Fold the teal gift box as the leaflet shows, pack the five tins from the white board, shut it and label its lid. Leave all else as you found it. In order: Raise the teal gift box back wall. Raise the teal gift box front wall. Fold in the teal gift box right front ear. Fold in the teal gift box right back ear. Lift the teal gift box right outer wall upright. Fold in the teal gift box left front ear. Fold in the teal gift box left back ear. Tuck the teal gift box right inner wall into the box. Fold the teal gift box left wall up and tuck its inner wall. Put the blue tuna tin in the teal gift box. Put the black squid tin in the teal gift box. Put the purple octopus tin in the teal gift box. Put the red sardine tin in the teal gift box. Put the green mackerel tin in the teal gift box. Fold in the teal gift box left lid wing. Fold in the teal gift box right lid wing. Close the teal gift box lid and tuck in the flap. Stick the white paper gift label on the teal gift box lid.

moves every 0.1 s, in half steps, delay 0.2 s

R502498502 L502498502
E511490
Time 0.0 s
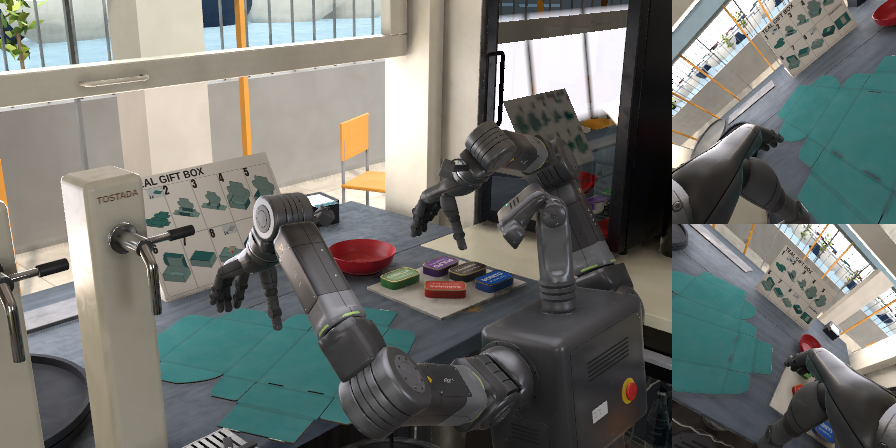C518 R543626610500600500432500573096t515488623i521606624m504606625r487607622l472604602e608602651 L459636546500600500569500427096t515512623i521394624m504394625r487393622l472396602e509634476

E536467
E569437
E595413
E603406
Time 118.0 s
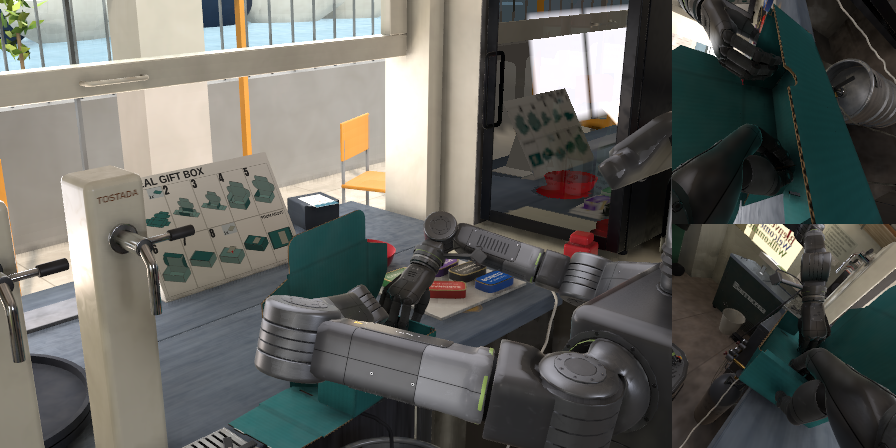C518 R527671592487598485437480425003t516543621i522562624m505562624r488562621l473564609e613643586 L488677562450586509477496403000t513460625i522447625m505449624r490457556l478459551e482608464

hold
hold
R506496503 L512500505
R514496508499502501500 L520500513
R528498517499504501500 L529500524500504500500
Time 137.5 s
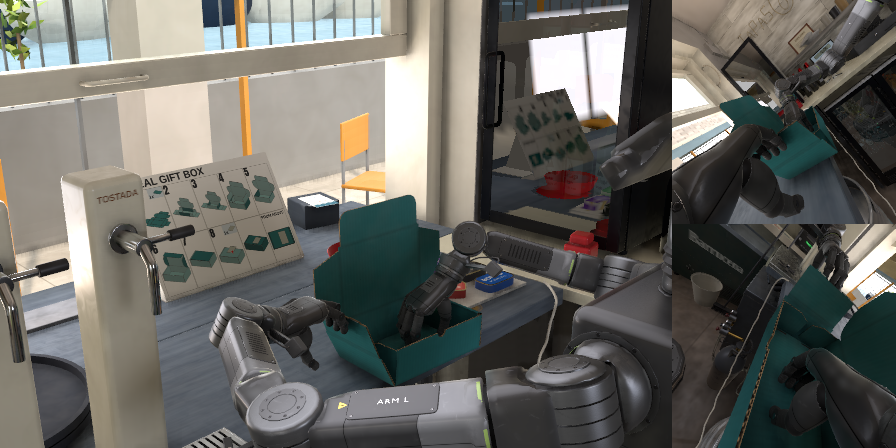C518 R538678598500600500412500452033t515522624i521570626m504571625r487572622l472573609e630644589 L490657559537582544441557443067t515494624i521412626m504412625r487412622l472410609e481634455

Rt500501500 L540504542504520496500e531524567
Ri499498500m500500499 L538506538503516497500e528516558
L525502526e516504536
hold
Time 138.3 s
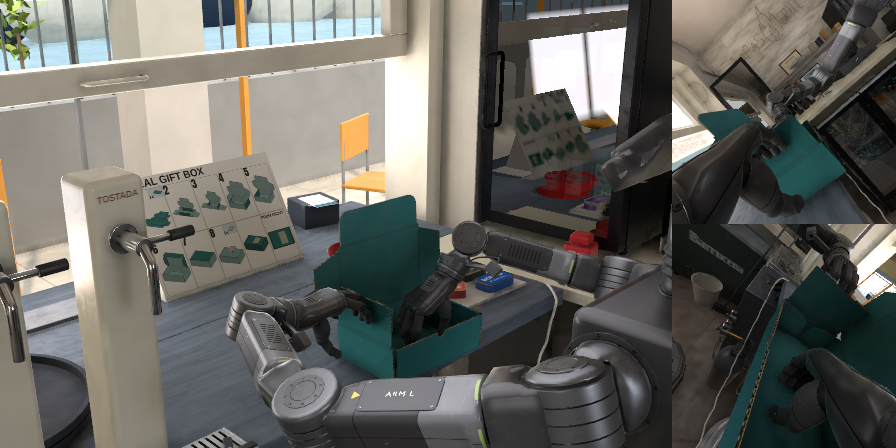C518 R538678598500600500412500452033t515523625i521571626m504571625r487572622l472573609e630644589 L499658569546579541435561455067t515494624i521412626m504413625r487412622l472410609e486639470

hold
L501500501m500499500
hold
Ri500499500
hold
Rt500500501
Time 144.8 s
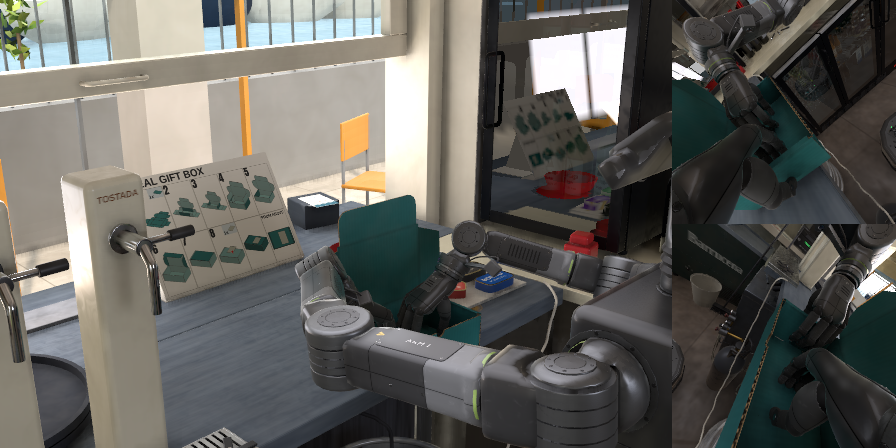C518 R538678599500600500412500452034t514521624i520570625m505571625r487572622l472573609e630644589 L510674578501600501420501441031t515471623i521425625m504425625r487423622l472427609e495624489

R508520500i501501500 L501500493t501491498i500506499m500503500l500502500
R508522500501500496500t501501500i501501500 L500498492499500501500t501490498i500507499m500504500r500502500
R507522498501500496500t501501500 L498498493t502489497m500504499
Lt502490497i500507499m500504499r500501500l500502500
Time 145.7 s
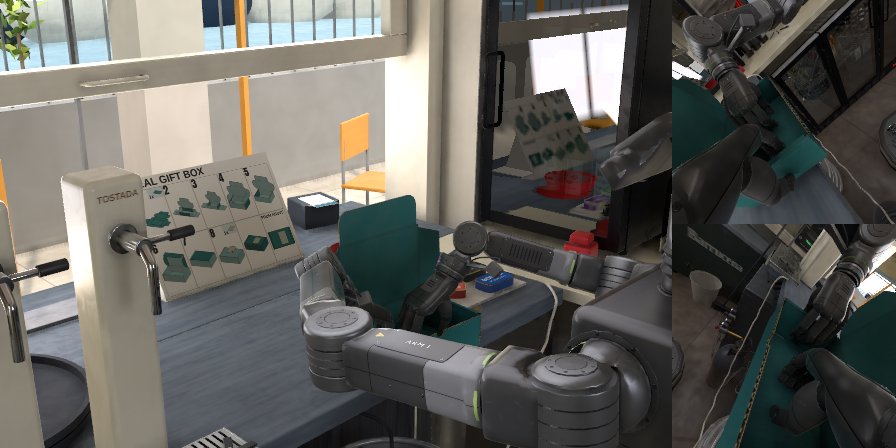C518 R539678599500600501412500453033t515523624i521572625m504571625r487572622l472573609e630644589 L510674577500600500420500440022t515466623i521429625m504429625r487427621l472431609e495624488

Ri500499501m500499500 L500490497511500488500t503482493i499511497m501506498
L498490496512500487500t503481493r500503499
Rm499500500 L498490496512500484500t503480493i499511498r500503499
L497492497512500484500t503479492m500505499
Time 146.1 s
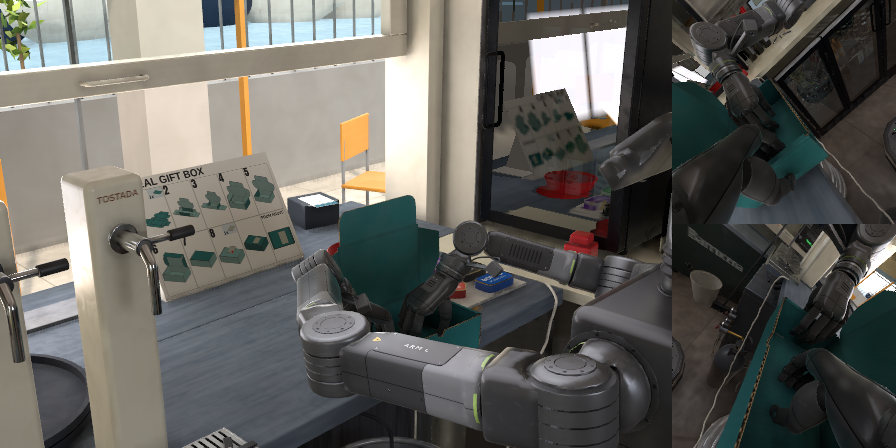C518 R539678599500600501412501453033t515523625i521572625m505571625r487572622l472573609e630644589 L510674576505600505420507441020t516466623i521431625m504432624r487430621l473433609e493627485

Rt502500500 L500492497515500484500t503478491i500512497m500506498l500501500
L500494497514500485500t503476490i500514496m500507498r500502500l500502500
L501494499509500490500
L500494500505500494500t503474489i500515496m500507498
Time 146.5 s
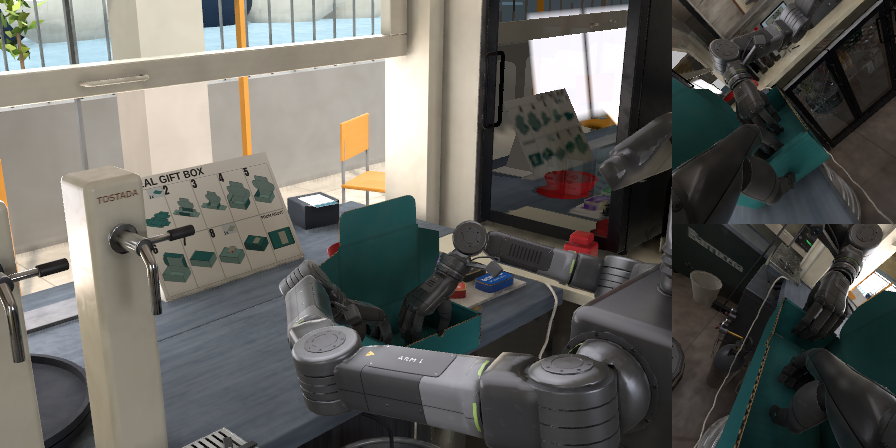C518 R539678599500600501412501452033t515523625i521571625m504571625r487572622l472573609e630644589 L509673576516598514421521442018t516464623i521432625m504432625r487432621l473433609e491631482

Lt503473488m500508498r500502500l500501500
Lt503472487i499516495
Rt503500499 Lt503471486i499517494m500509497r500503500
Ri499500500
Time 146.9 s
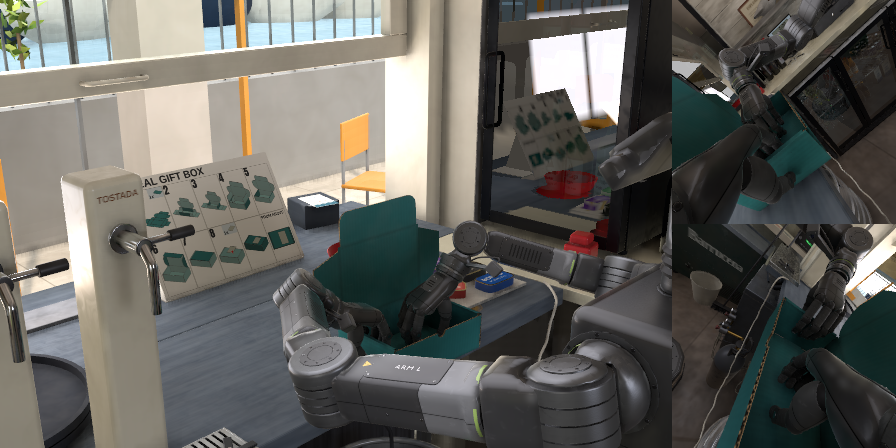C518 R539678599500600501412500452033t515523625i521571625m504571625r487572622l472573609e630644589 L509673576519597517422526443017t516464623i521432625m504433625r487433621l473435609e491633481

Lt503469485i499518494r501504499
Rt499500500 Lt503468484m500509497
hold
Rt498500501
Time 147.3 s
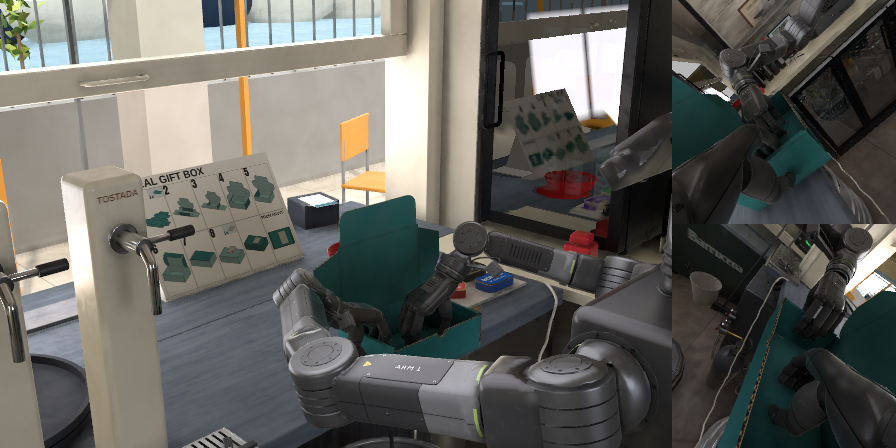C518 R539678599500600501412500452033t517523624i521570625m504571625r487572622l472573609e630645589 L509673576519597517422526443016t516464623i520433625m504433625r488434621l473435609e491633481

L501494501499500501500
Ri501501501 L503496503492500509500
Rt497499500 L504498504485498519500
Rt497499500 L506498503481498523500
L506500503480500525500e514458526
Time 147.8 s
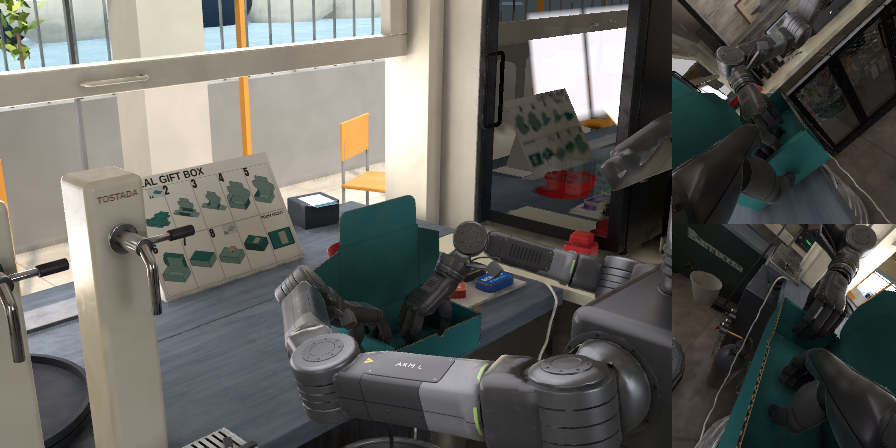C518 R539678599500600501412501453032t517524624i521571625m504571625r487572622l472573609e630644589 L510673576514598513421519442016t516464623i520433625m504434625r488435621l473435609e492630483

L503502503481500523500
Rt497498500 L503502503484500520500t504467483r500502500
L501502501488498513500
Ri501500501 L499502499496500504500
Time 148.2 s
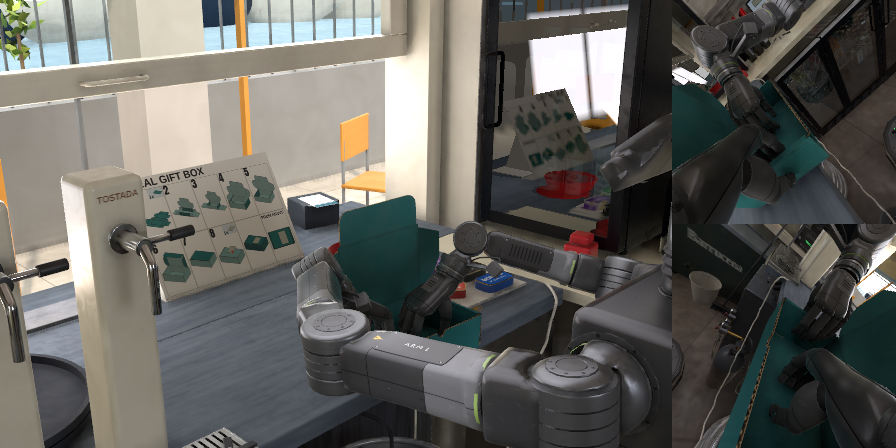C518 R539678599500600501412500453033t516524624i521571625m504571625r487572622l472573609e630645589 L510673576500600502419501441016t516465624i520434624m504434624r488436621l473435609e495623488

L497502497504500496500t503465482
L496500496509500487500
L496498496513500482500
L496498496515500481500
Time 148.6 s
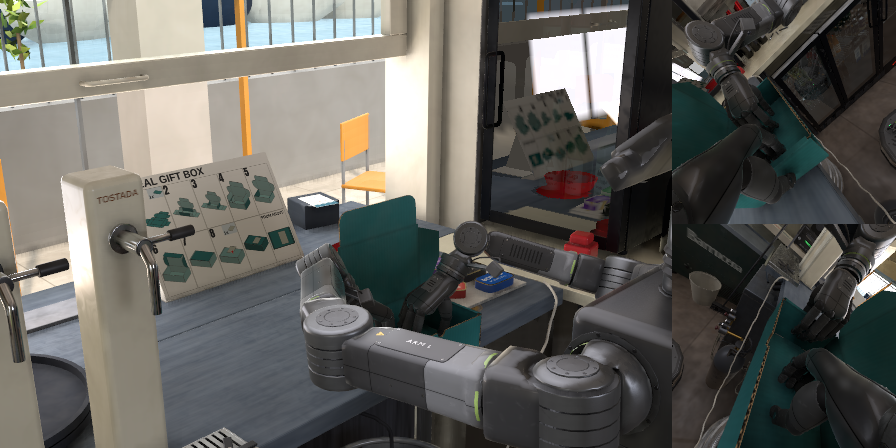C518 R539678599499600501412500453033t514522624i521571626m504571625r487572622l472573609e630645589 L510673576502600503419503441016t516465624i520434624m504434624r488436621l473435609e494624487

L497498497513498482500
Rt499499501 L499498499512498484500t503467483r500504499
Ri500501501 L499498499512500487500
L500496500511500488500
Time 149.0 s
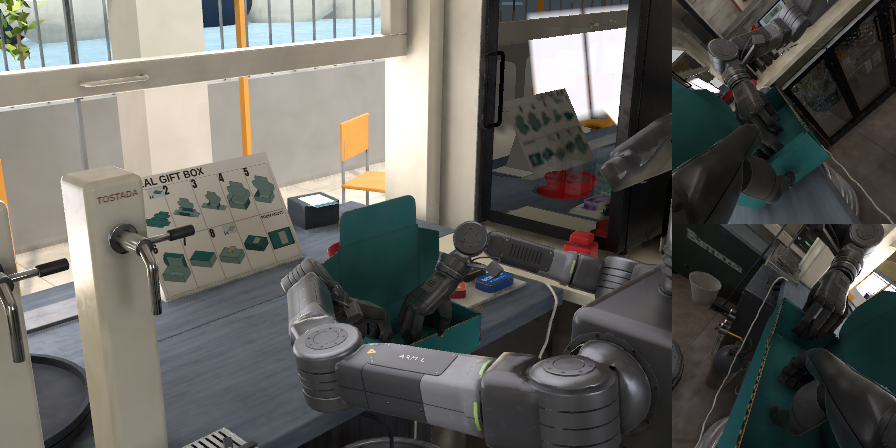C518 R539678599500600501412500453034t514522624i521570626m504571625r487572622l472573609e630645589 L509673576514598512421519442015t516463623i520433625m504433625r488434622l473435609e492630483

Rt500499500
Lt503471484r500505498
Ri500502500 L504494504501500499500
hold
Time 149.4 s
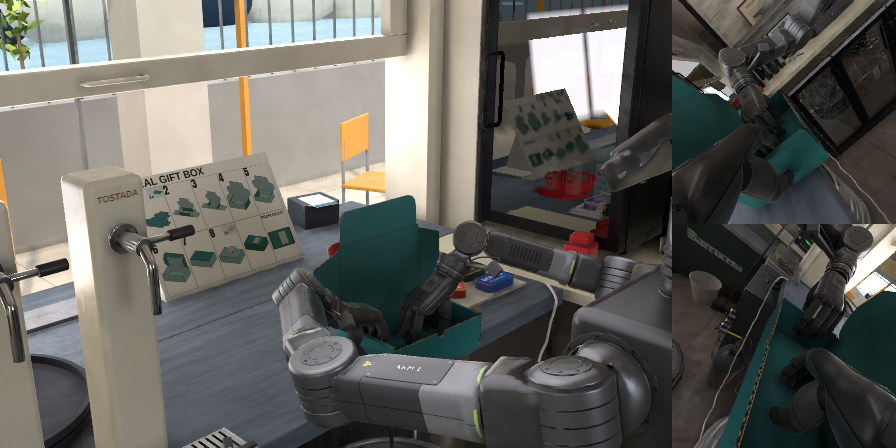C518 R539678599500600501412500453034t514522625i521570626m504571625r487572622l472573609e630645589 L509673576519597517422525443011t516461622i520435625m504435625r488436621l473435609e491632481

Rt501500500
Rt501500500 L506494503
Ri500502501
hold
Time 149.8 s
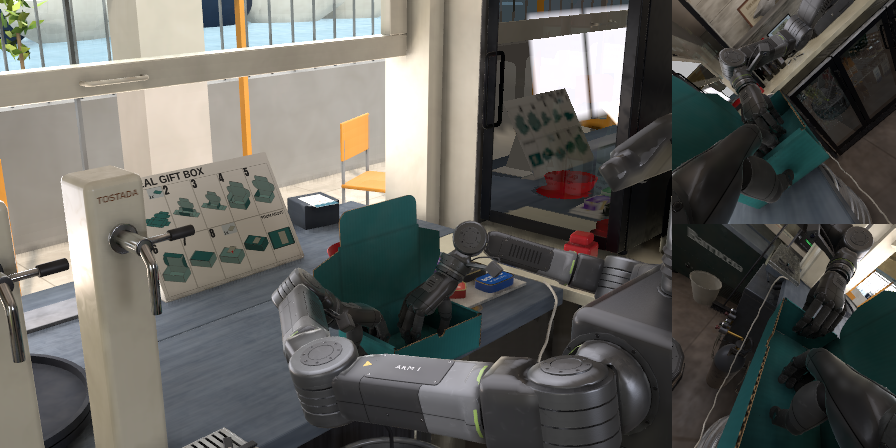C518 R539678599500600501412501453034t514522625i521570625m504571625r487572622l472573609e630645589 L509673576519597517422525443010t515460622i520435624m504436625r487436621l473435609e491633481

L506494503499500501500
Rt502501500i501503501 L507494504492500509500
L507496504484500520500
L510496504478500526500e514454529
Rt502502500i500504501 L510498504477500528500
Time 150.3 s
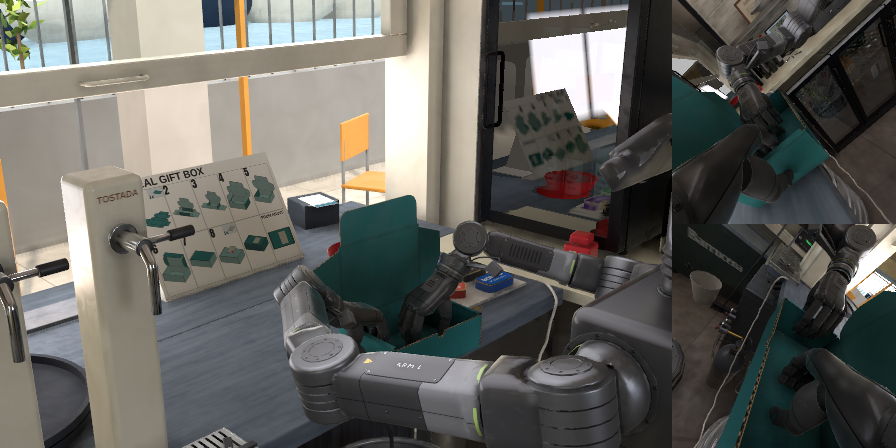C518 R539678599500600501412500453034t514522624i521570625m504571625r487572622l472573609e630645589 L509673576514598512421518442010t515460622i520436624m504436624r487436621l473435609e492630483

L507498504478498526500
Ri500503501 L506498503482500522500
L504500501489500515500
Rt503501500 Li501513496r500501500
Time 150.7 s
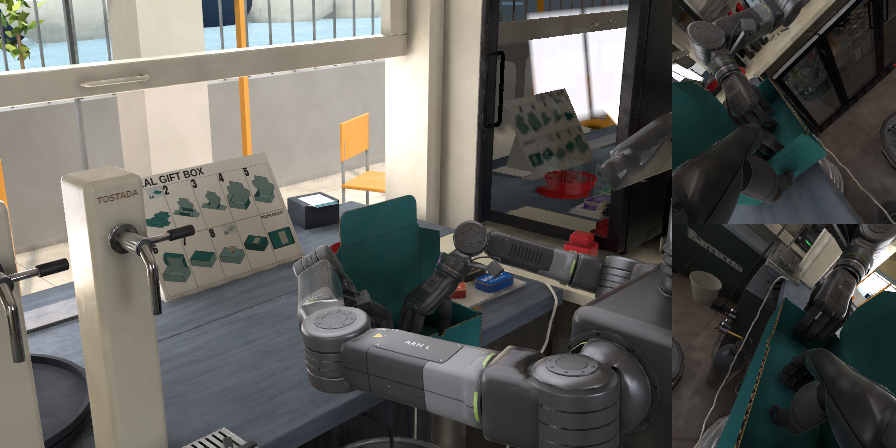C518 R539678599500600501412500453033t514523624i521571625m504571625r487572622l472573609e630644589 L509673576497600499420497441010t515462622i520437624m504437624r487438620l473435609e495623489

L500498497505500494500
L498496496512500484500
L497494494518500478500
L497492494519500477500t503469484i499515496m500507498r500502500l500503500
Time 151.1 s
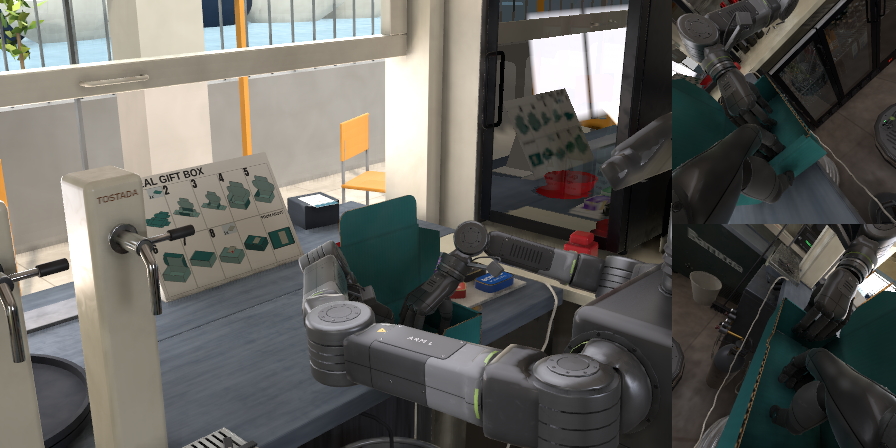C518 R539678599500600501412500452033t515523624i521571625m504571625r487572622l472573609e630644589 L509673576500600501419501441010t516462622i521437624m504437624r487438620l473435609e494624487

L497492494519500477500
L500492497516500480500
Rt502501500 L501490499513500482500i500514495m501507498r501503499l500502500
L501490501512500487500
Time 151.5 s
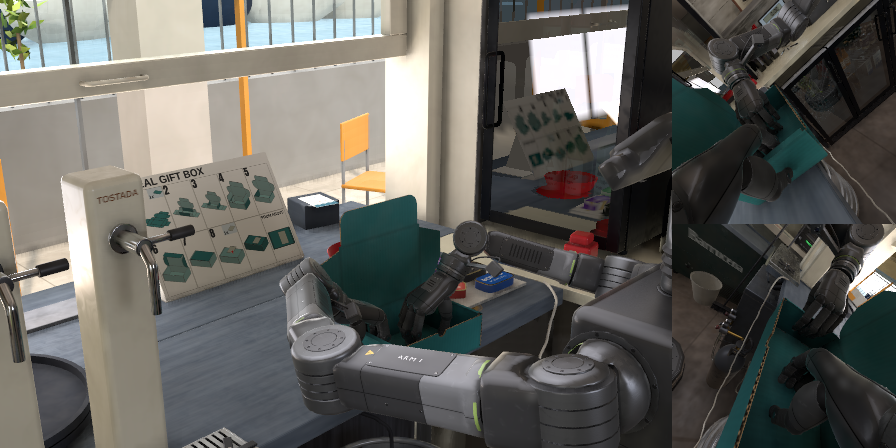C518 R539678599500600501412500452033t515522624i521570625m504571625r487572622l472573609e630644589 L509673575514598513421519442004t515457621i521438624m503438624r487438621l473437609e491630482

L501490501508500491500t503473486i499515495l500503499
Ll500504499
Ri500505501 Lm500507497
Li500515494l501503499
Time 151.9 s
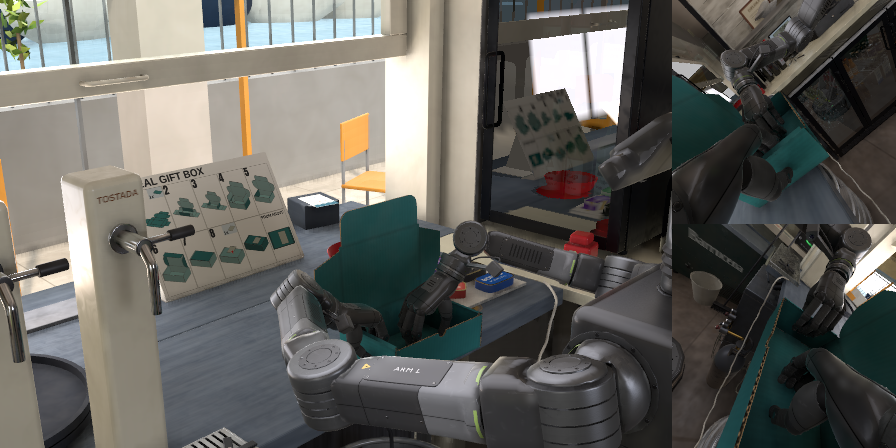C518 R539678599500600501412500452033t515522624i521570625m504571625r487572622l472573609e630644589 L509673575520596518422527443004t516457622i521439625m504439624r488438621l472437609e491633480

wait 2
R504492498t501501500 L504494504
R504462498 L507498504e500494503
R501432496i500504501 L506500503
R501416496t499500500i500498499 Li498518493m500508497l500501500
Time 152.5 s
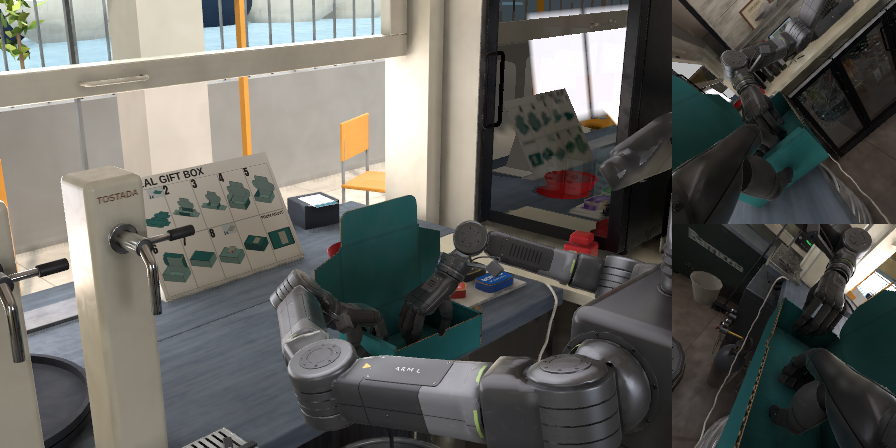C518 R540678599502600501412502452034t516523624i521573626m504571625r487572622l472573609e630643590 L509673576521596518422527443003t516457622i522438625m504439624r488439620l473438609e491633481

R501416493t499499500i500497499
R503418497500502500500i500497499 L498498496
R511422502500510503500 L494498500
R523432510500522503500i500499500 L489498503500498500500t501475487i500519493l501501500
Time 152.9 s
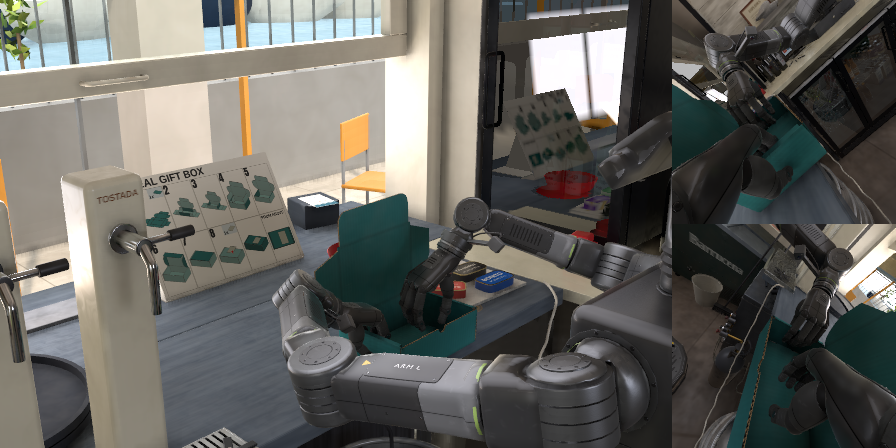C518 R540663599502600501412502453034t516523624i521572625m504571625r487572622l472573609e628637591 L510673576521596518422527443003t516456621i520437625m503439625r488439620l473439609e491632480

R536448514500530506500 L480498506500496500500
R542462517499536507500e558486508 L472498507
R543474518499538507500 L466498510500496500500
R542476517499538507500 L466498510500496500500
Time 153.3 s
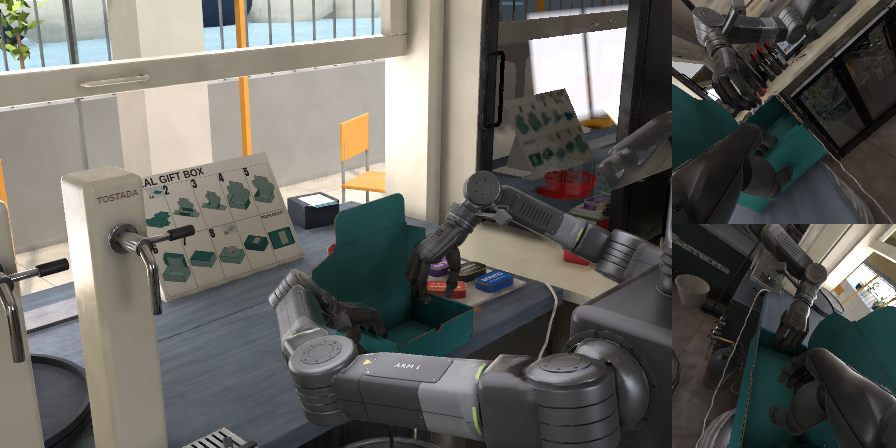C518 R544650601499600501406499466033t516523624i521571625m504571625r487572622l472573609e636633593 L507673578520596518423527442003t516456622i520437625m503439625r488439620l473439609e492632482

R540476515499538507500 L466498510500494500500
R540476515500538508500 L468498508500494500500
R540476515502538507500 L473498505
R542476517500538506500 L483498504
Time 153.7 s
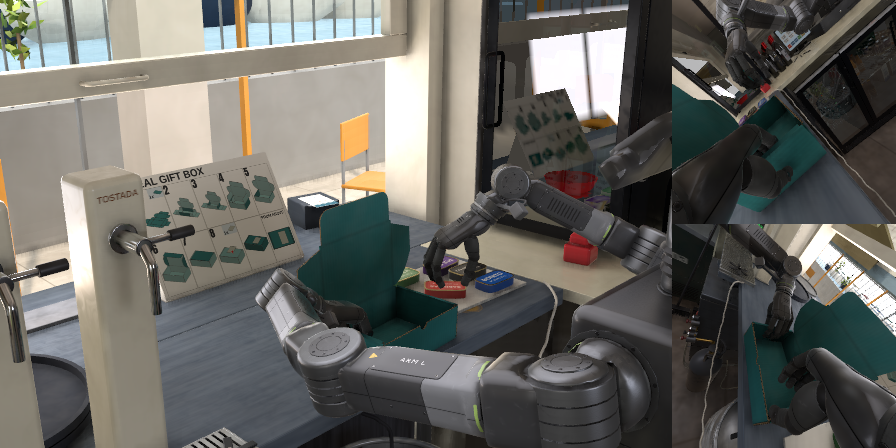C518 R552646605494600501400494492033t516523624i521571625m504571625r487572622l472573609e648632593 L500673580520596519425527440003t516456622i520437625m503439625r488439620l473439609e495631487

R542474517499538507500 L492500503495498509500
R542474517499538507500 L499502501487498518500
R540474515500538506500 L503504500481498523500t501476487i500520492m501509496
R537478515500536506500 L503506500478500524500
